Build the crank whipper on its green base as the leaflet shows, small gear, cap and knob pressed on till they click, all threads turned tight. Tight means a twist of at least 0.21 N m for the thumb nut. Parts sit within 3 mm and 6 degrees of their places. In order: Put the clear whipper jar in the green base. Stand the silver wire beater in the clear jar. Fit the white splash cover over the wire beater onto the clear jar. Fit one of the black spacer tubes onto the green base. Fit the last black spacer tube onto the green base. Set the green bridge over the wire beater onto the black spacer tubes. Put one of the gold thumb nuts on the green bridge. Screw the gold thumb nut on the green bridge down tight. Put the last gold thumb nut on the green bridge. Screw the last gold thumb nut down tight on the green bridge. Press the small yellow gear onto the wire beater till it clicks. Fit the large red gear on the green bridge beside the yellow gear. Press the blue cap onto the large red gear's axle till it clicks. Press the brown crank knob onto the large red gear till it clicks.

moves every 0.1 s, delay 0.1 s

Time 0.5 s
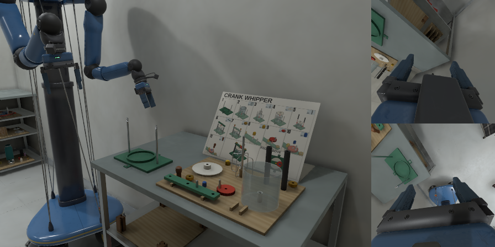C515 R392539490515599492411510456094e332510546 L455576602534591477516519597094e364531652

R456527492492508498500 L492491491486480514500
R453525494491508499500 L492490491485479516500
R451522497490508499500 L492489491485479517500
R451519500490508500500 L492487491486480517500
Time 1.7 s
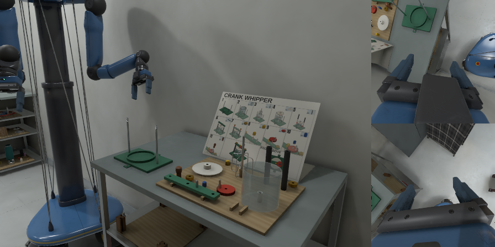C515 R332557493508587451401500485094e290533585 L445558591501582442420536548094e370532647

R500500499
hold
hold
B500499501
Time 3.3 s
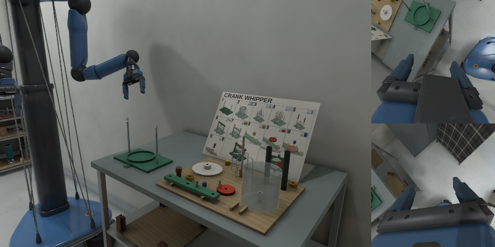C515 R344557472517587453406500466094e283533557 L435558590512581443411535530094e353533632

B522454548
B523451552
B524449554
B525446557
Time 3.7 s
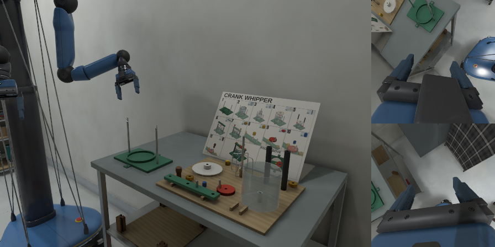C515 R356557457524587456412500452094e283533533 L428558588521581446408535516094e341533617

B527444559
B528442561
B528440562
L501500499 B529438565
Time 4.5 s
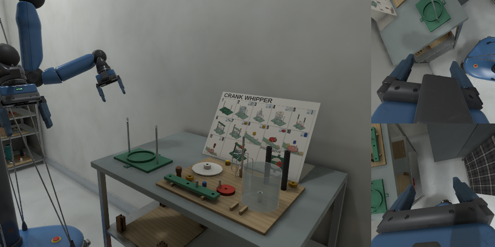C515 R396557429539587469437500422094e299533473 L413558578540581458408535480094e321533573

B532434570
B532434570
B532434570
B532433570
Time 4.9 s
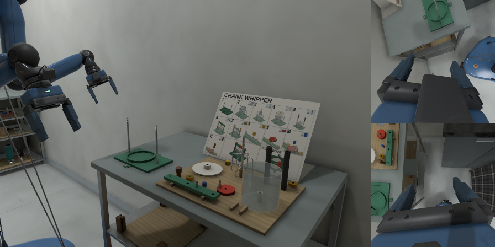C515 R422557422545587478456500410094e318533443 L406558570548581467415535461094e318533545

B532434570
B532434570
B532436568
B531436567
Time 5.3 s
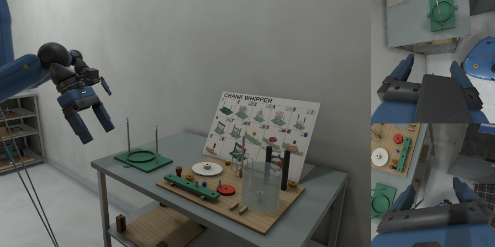C515 R449557419548587488476500403094e343533418 L401558561554581479425535443094e321533518

B530438566
B529439565
B528441563
B527442561
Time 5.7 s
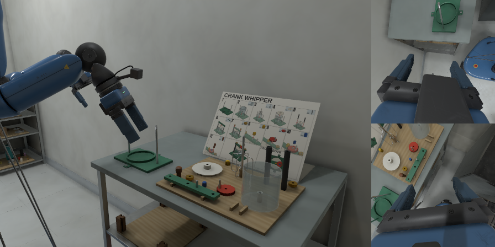C515 R474557423550587498496500400094e371533400 L399558552557581490439535429094e329533493

B526444559
B525446556
B524449554
B523451551
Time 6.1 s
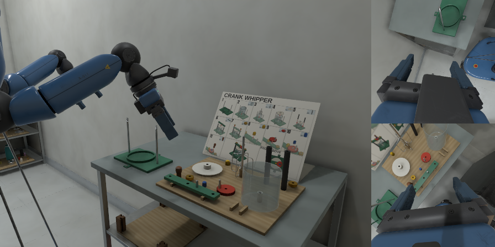C515 R496557430549587507514500401094e399533389 L398558544558581501452535419094e340533472

B521454548
B520457545
B518460542
B516463539
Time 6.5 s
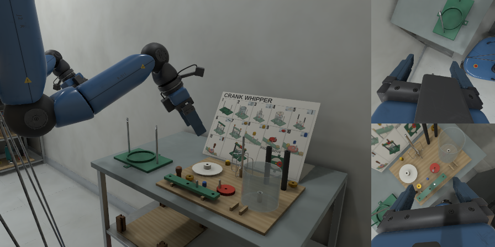C515 R512557439548587514528500404094e423533384 L399558537557581509465535413094e352533458

B515466535
B514470531
B512473528
B510477524
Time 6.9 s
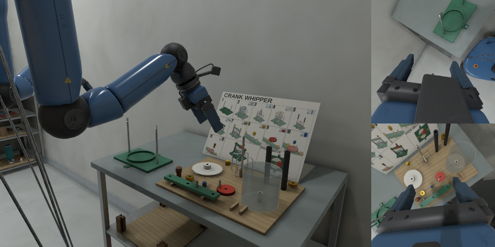C515 R523557446546587519538500408094e441533382 L400558532556581515474535410094e363533448

B508480520
B506485516
B505489512
B503492508
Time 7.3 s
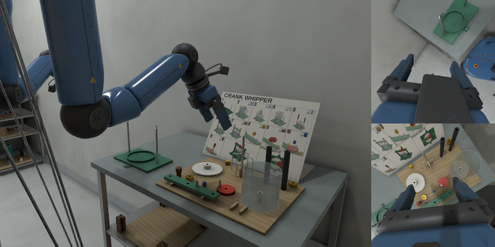C515 R528557451545587522544500410094e451533382 L401558530555581518479535409094e369533443

B501496504
hold
hold
hold
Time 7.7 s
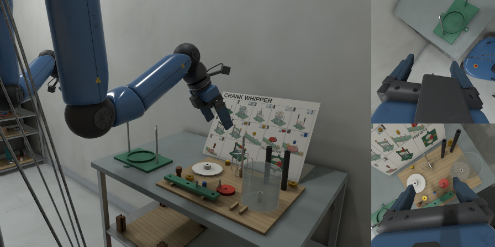C515 R529557452545587522545500411094e453533382 L401558529555581519480535408094e370533441

hold
hold
R502501499
R510503495500501500500
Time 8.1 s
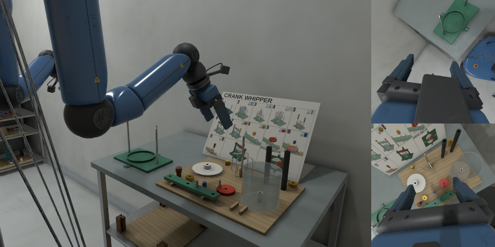C515 R529557452545587522545500411094e453533382 L401558529555581519480535408094e370533441

R519506489500502500460
R529509482500505500460
R535514476500509500460
R529519475500514500500
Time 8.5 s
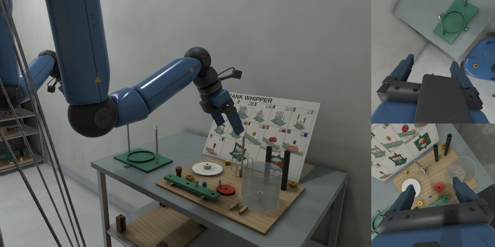C515 R539560446546587520539500408090e455533384 L401558529555581519480535408094e370533441

R520524479500518499461
R518533487500517499500
R519540495500512500500
R516534499500507500500
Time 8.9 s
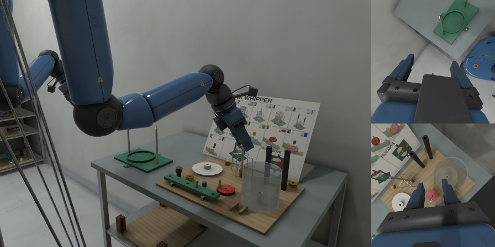C515 R549573439549587509517500401043e457533385 L401558529555581519480535408094e370533441

R512524500
R507512501
R502504500
hold
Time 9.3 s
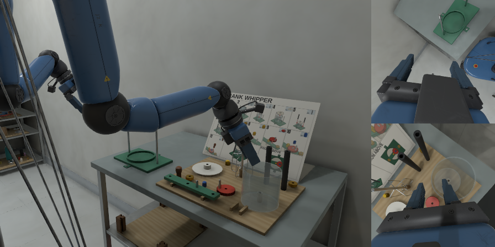C515 R554582439549587507513500401043e460532387 L401558529555581519480535408094e370533441

hold
hold
hold
R504508501
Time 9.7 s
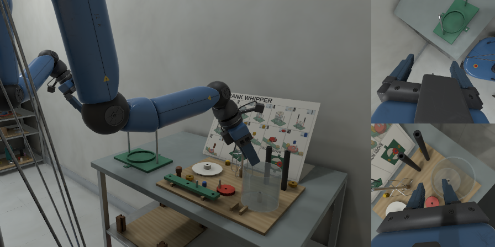C515 R553582439549587507513500401043e460532387 L401558529555581519480535408094e370533441

R509517501500501500500
R512522501
R512522502
R508515501
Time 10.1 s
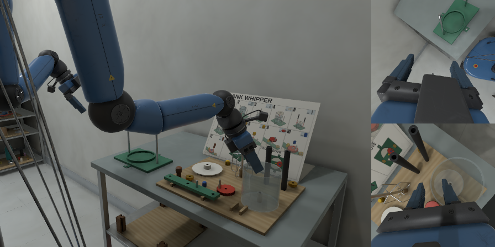C515 R557590439549587506512500401043e463532389 L401558529555581519480535408094e370533441

R504506500
hold
hold
R500499500500500500460
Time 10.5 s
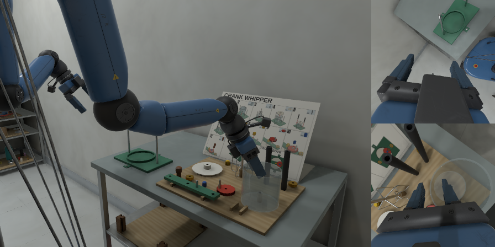C515 R559593440549587506512500401043e465532390 L401558529555581519480535408094e370533441

R500500501500500500460
R500500501500500500460
R500500500500500500461
hold
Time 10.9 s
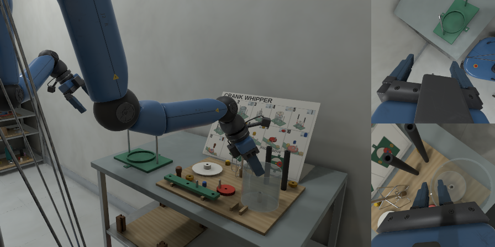C515 R559593440549587506512500401018e465532390 L401558529555581519480535408094e370533441

hold
hold
hold
R500501501501500500500
hold
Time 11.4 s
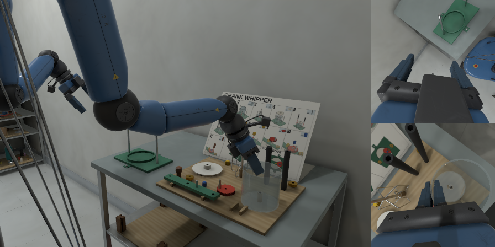C515 R559593440550587505512499401010e465532391 L401558529555581519480535408094e370533441

hold
hold
hold
R499490500
R497480501501499500500
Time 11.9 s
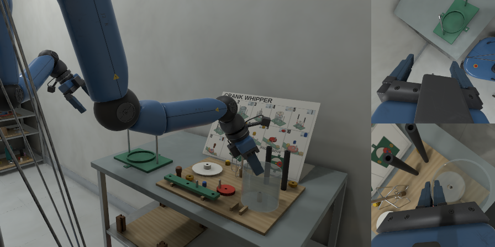C515 R559592440549587505512499401009e466532391 L401558529555581519480535408094e370533441

R490473503500496500500
R480471507500494500500
R471475510500494500500
R465481511500494500500
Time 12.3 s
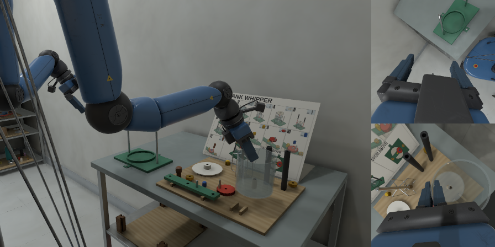C515 R553581442549587509518500402009e462532388 L401558529555581519480535408094e370533441

R464486512500494500500
R463489514500494500500
R462491514500493500500
R462493514500493500500
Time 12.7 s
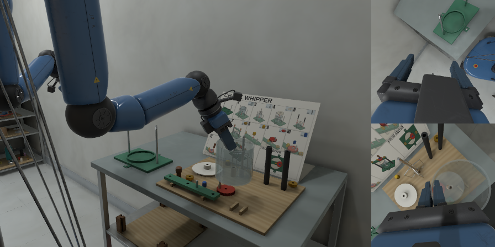C515 R536575448548587514527500404009e454533383 L401558529555581519480535408094e370533441

R462495515500494500500
R462495515500494500500
R462496516500493500500
R462497516500493500500
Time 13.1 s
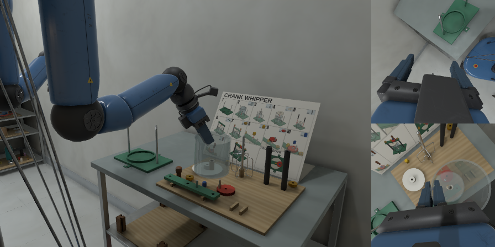C515 R519573454547587519537500407009e450533377 L401558529555581519480535408094e370533441

R462497517500493500500
R462498517500493500500
R463499517500493500500
R463499518499493501500
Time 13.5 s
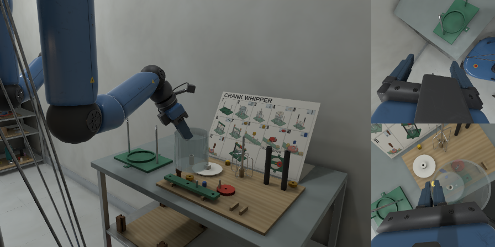C515 R502572461545586524546500411009e449533373 L401558529555581519480535408094e370533441

R462499519499493501500
R463500520500492500500
R463501520500492500500
R463500520500492500500
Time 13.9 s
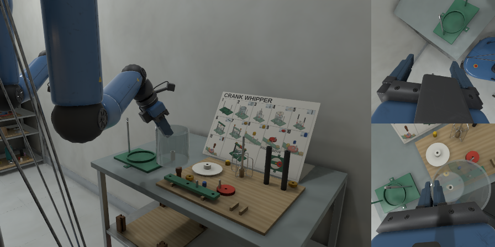C515 R486572469542587528556500417009e451533374 L401558529555581519480535408094e370533441

R464500521500492500500
R464502522500491501500
R465502524500490501500
R466502524500490500500
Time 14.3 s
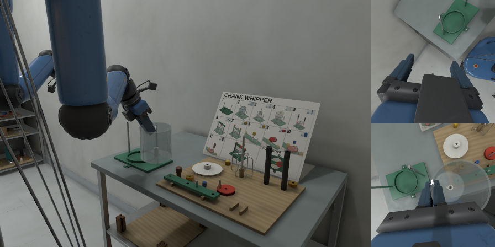C515 R470572479537587533566500425009e453533380 L401558529555581519480535408094e370533441

R466502525500490500500
R467502526500490500500
R469503528500489500500
R471504530500487500500
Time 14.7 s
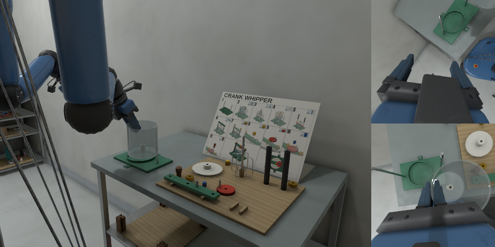C515 R455574490532586539577500436009e451533388 L401558529555581519480535408094e370533441

R474505532500486500500
R477506535500485500500
R484508537500483501500
R492510537500481500500
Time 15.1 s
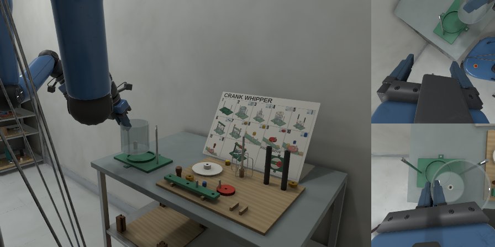C515 R444577505523587545589500455009e448531400 L401558529555581519480535408094e370533441

R501514532500482500500
R507517524500484500500
R507519513500489500500
R504518503
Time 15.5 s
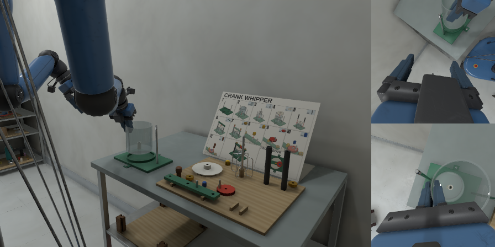C515 R444584518510587549598500479009e448528410 L401558529555581519480535408094e370533441

R502511499
hold
hold
hold
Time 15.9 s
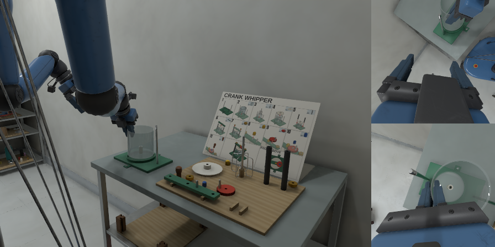C515 R444588519509587549598500481009e449528411 L401558529555581519480535408094e370533441

R499502500499500497500
R498505500498500495500
R497506500498500496500
R498506499
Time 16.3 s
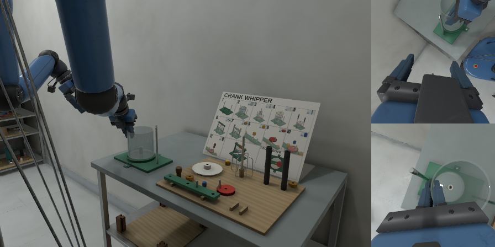C515 R444589519513587547598496481009e448528412 L401558529555581519480535408094e370533441

R500507499
R501507499
R501504500
hold
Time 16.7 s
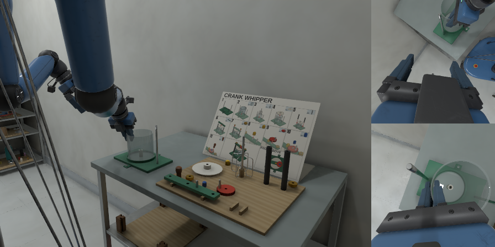C515 R444592519514587547598495481009e448527413 L401558529555581519480535408094e370533441

hold
R500501500500500500523
hold
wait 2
R500500500
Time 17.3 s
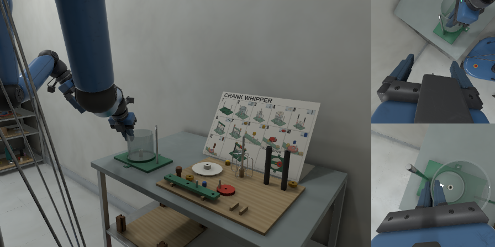C515 R444593519514587547598495481018e448527413 L401558529555581519480535408094e370533441

hold
hold
hold
R498490495
R498480489500501500500
